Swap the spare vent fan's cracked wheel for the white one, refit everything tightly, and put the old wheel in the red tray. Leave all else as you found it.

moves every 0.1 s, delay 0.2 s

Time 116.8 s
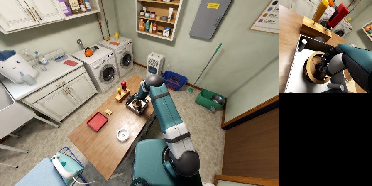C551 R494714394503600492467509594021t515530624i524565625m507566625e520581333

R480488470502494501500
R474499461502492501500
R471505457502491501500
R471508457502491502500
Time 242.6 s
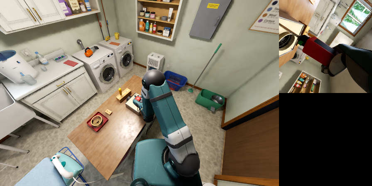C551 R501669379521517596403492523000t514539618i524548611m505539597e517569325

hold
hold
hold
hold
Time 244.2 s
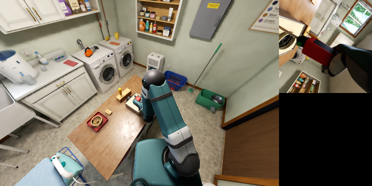C551 R501668378521516596403494522000t513539618i524547610m505539597e517568324

R500489500i493490492
R500487499
R500491499
hold
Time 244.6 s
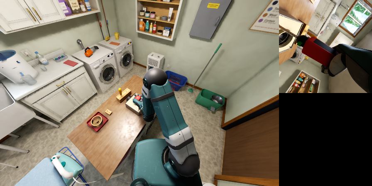C551 R501663378521516596403494522000t513539618i523547609m505539597e518564321

hold
R496492507
R492486516
R485489527
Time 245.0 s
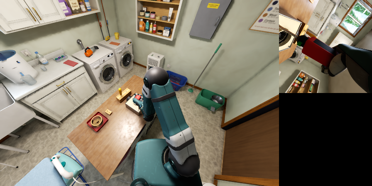C551 R500662379521516596403494522000t513539618i523547609m505539597e519563320

R479496537500499501500
R475499543
R474499543499499501500
R474499542
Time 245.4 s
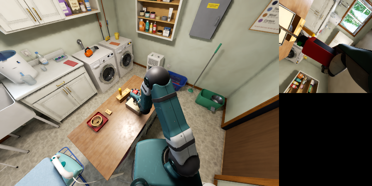C551 R492659395520515597403493522000t513539618i523547609m505539597e518563320

R473499542499499501500
R473500542
R472500543
R472499542499499501500
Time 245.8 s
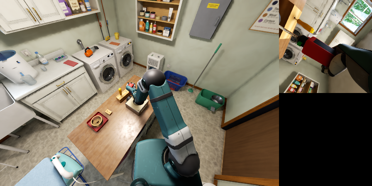C551 R481659414520515597403492521000t513539618i523547609m505539597e516569324

R473499542
R473499542
R473501541500499501500
R476509535
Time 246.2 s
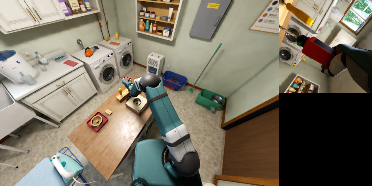C551 R470659434519516597402491520000t513539618i523547609m505539597e513580329

R480518527
R487522515
R494520504
R498512499
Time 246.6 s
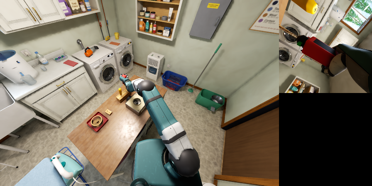C551 R462666446518515597402491520000t513539618i523547609m505539597e510595333

hold
hold
R499499499
hold
R500499499499500500500
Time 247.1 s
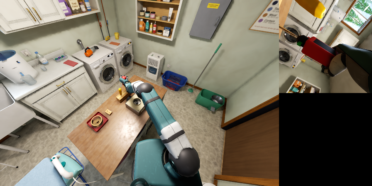C551 R462669447518515597402490519000t513539618i523547609m505539597e510598334

R500502499
R500507500500500500500
R499510500
R500510500
R500508499500500501500
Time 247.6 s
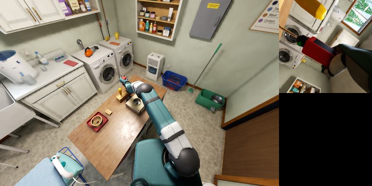C551 R462671447518515597402491519000t513539618i523547609m505539597e509601334

R500508499
R500507499
hold
R500499500500500500500
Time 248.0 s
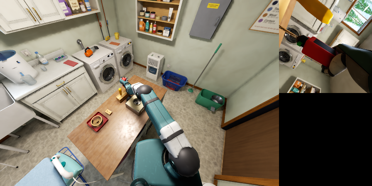C551 R461675446518515597402490519000t513539618i523547609m505539597e509604335

hold
hold
R500509500
R500519499
R501524499
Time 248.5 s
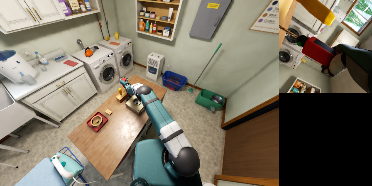C551 R461676447518515597402490519000t513539618i523547609m505539597e509605335

R500523500
R500518500
R500512499
R500506499
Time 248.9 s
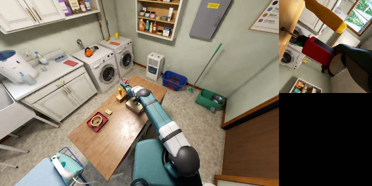C551 R461686447518515597402490519000t513539618i523547609m505539597e509615335

hold
hold
R500500500500500500500t503516495i497495497m500494494
R500498500t501500500i500499500m500499500
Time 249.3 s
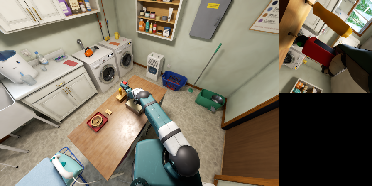C551 R461689446518515597402490519000t513539618i523547609m505539597e509616335

R500489500t500498500i501501500m500501500
R501477500t500498500i502503500m500503500
R501467500t499488503i505513506m500518512
R501462499499500501500t499477505i503528514m501531521
R500463497494500501500t498471504i499535514m501532521
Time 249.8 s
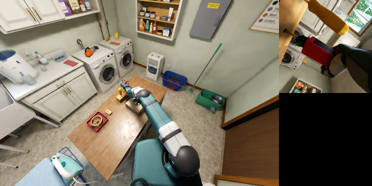C551 R461682446518515597402490519000t513534619i525550610m505542599e509608335

R500469495488500502500t503485502i498520508m501523512
R499483492481501504500t503496500i496508502m501513506
R498498489475503505500t503502500m501507503
R497505488473504505500m500504502
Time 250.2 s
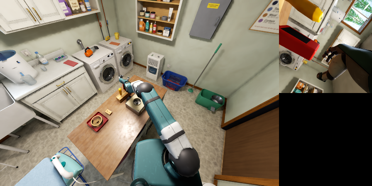C551 R461668445517527595403490521056t513509624i526582625m506577622e510591332

R496506488473506505500m500503501
R496506488474507504500
R496506489476507503500
R497505492481507502500
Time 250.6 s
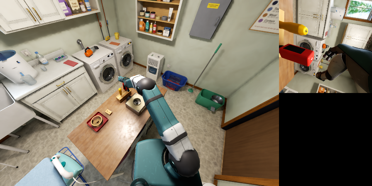C551 R460672439520563575405493531057t515511624i524583625m506583625e510584330

R498503495486505501500
R499501497493503501500
hold
hold
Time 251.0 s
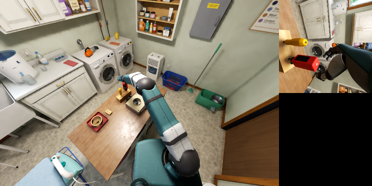C551 R459674435524580555408500540057t515511624i524583625m506583625e510585330

R500500500
R500501500t500499500
R501507502503498498500
R502514503506496497500
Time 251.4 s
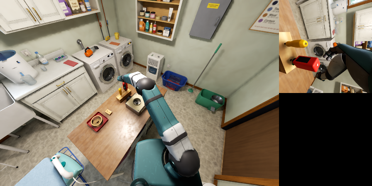C551 R459674434524580555409500540057t515511624i524583625m506583625e510585330

R502519503506496497500
R502519502504498498500
R501515501502499500500
R500512500
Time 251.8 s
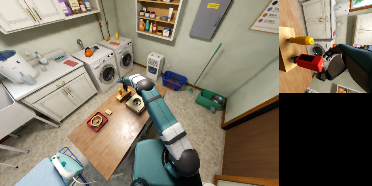C551 R460681436524575561407501536058t515510624i524583625m506583625e509590331

R500507499
hold
hold
R500499500
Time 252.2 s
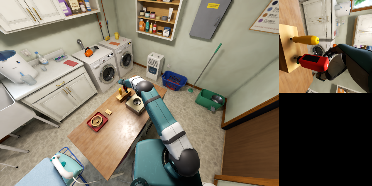C551 R460685436524575562407500536058t515510624i524583625m506583625e509592332

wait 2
Rt500512500i499489500m500489500
hold
Rt500502500i500499500m500500501
Rt501505500i500499500m500499500
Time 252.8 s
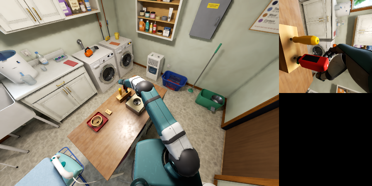C551 R459685436524575562407500536047t515515624i524577625m506578625e509592332

Rt501510499i500496500m500497499
Rt501514498i499492499m500493498
hold
Rt501512498i499492499m500494499
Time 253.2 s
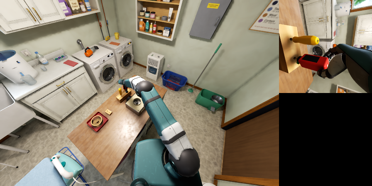C551 R459685436524575562407500536038t515521624i524574625m506575625e509592332

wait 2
Ri500493499
hold
R500500500497502501500
R500499501493505503500
R501499502490508505500
R501499502489509505500
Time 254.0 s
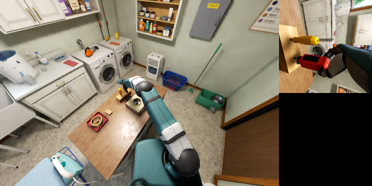C551 R459685436524576560407500537037t515521624i524573625m507574625e509592332

R500499502489509505500
R500499502490509505500
R500499502491510506500
R500499502492510506500
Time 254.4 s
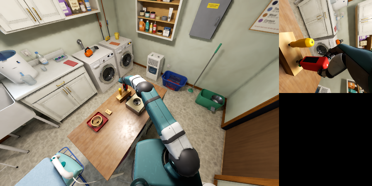C551 R460685436525587542413500550037t515521624i524573625m507574625e509596333

R500499501494507504500
R500500500497504502500
hold
hold
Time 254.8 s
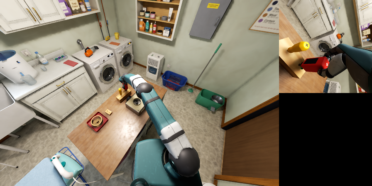C551 R460684436523593530420500560037t515521624i524573625m507574625e509599334

Rt501510498i499495499m500497499
Rt500503500i500498500m500499500
Rt500499500i500501500m500501500
Rt500497500i500503500m500503500
Rt500495500i500505500m500505500
Rt500489500i500509500m500510501
Rt500492500m500506501
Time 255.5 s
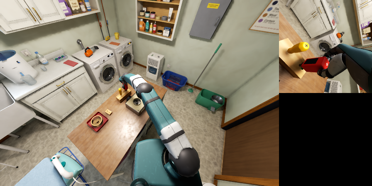C551 R460685436522593530420500560042t515519625i524576626m507576624e509599334

Ri500504500
hold
hold
R500497500
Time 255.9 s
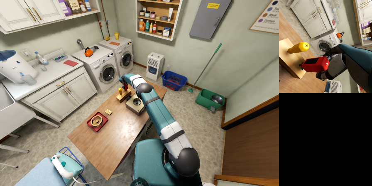C551 R460685436522593530420500560058t515510625i524583626m507583625e509599334

R500487500
R500475500501499500500
R501469501505496498500
R502470503511492496500
R503481506517488494500
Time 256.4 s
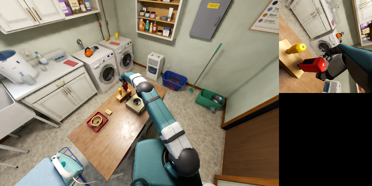C551 R460679436522593531420500560058t515510625i524583626m507583625e510595333

R503494507522485491500
R504500507524485489500
R504501506525486488500
R504500506526488488500
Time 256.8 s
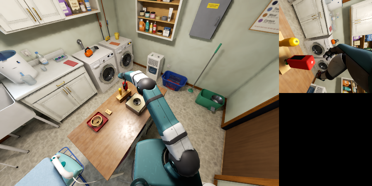C551 R460670440523577560409495541058t515510625i524583626m507583625e511586331

R503499506526489488500
R503499505526491487500
R503500504524493487500
R502499503519495490500
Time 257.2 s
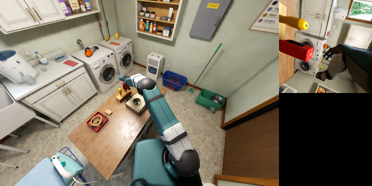C551 R462668444521544588403500523058t515510625i524583626m507583625e510588331

R502499502514497493500
R502499501508499496500
R501500500
hold
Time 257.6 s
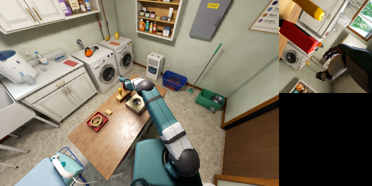C551 R462667445519517597402508518058t515510625i524583626m507583625e510592332

R500500500500500500500
R500501500
R500510500
R501519500
R501527501
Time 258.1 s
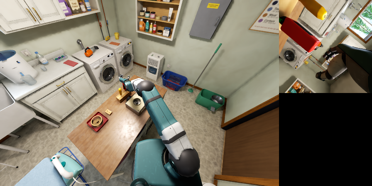C551 R462668445519516597402508517058t515510625i524583626m507583625e510594333

R500530501
R500531499
R500528499
R499522503
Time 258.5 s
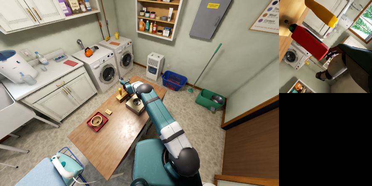C551 R463678446519516597402508518058t515510625i524583626m507583625e509601334

R498515506
R499507504
hold
hold
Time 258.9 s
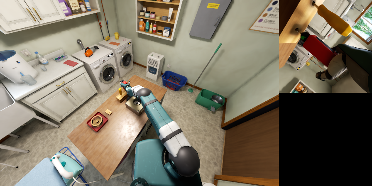C551 R462688447519516597402508518058t515510625i524583626m507583625e509612335

hold
Rt501508500i497493500m497494500
Rt503523500i498488501m497488501
R500500500t503529498i499480497m498481495
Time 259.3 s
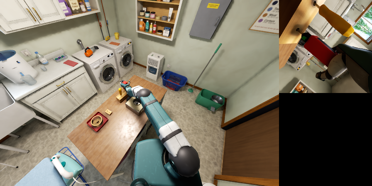C551 R462688447519516597402508518055t515511625i523582626m506582626e509612335

Rt505534491i499496499m500481493
Rt505535486i499489500m501481492
Rt504534485i499490501m501483490
Rt504532483m501484489
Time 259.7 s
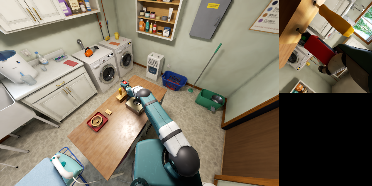C551 R462688447519516597402508518014t518538621i522575626m504559619e509612335

Rt503531483m500485488
Rt503531482m501487487
Rm500490489
Rt502529483m499494493
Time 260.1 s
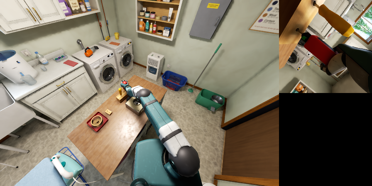C551 R462688447519516597402508518003t518540619i522576627m505541606e509612335

hold
R501498500
R501488500
R500474500
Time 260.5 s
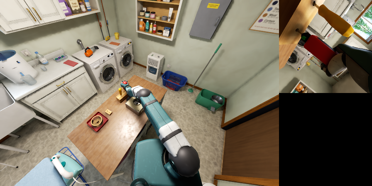C551 R462688447519516597402508518000t518541618i522574627m505539602e509612335

R500462500
R501456500
R501455500
R502457498
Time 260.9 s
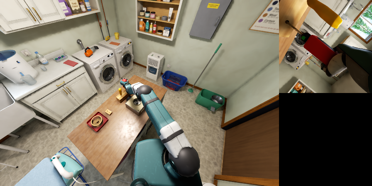C551 R462674447519516597402508518000t518541617i523574627m505539602e509599334

R509464487
R517473475
R524485464500501499500
R528496459
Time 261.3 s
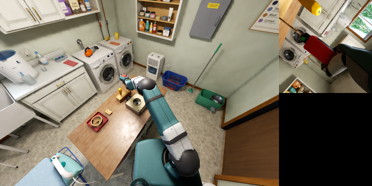C551 R466659441519515597402508518000t517541617i523573627m505539602e512582329

R530501457
R530501457499501500500
R531501456499501499500
R531501456500502499500
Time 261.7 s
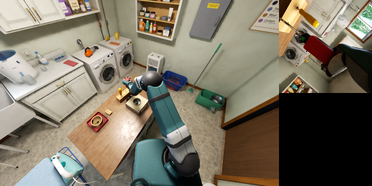C551 R477658422520515597402509519000t517541617i523573627m505539602e516569323

R531502457
R531502457
R531502456499502499500
R531502456
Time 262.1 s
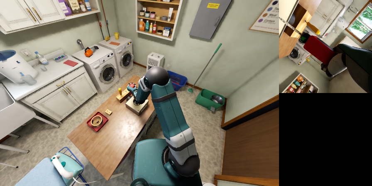C551 R488658405522515596403510520000t517541617i523573627m505539602e519562320

R530502458500502499500
R528503462
R521508472500502500500
R513511483
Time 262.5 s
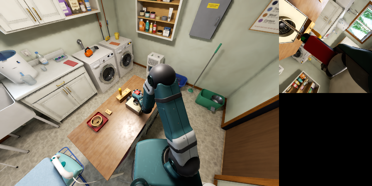C551 R502659384524515596403512523000t517541617i523573627m505539602e522556316

R507508493
hold
hold
hold
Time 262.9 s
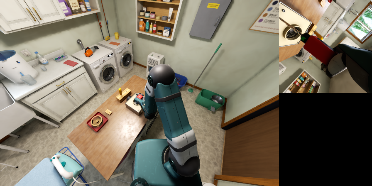C551 R506662379525515596404511524000t517541617i523573627m505539602e522559318

hold
R500500500499500500500
R501501499499501502500
R503502498499502505500
R504502498499502505500
